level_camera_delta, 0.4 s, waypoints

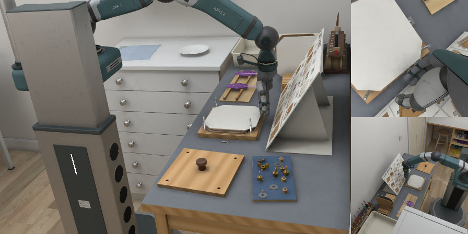R 217 640 1287, -10 80 -59, 12 60 79, 30, tips 15 24 124, 21 70 125, 4 70 125. Base. Camera 711, -5 44 90, 99 12 0

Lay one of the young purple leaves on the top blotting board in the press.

R500516501500499499501t500500500i500500500m500500500 B500500500
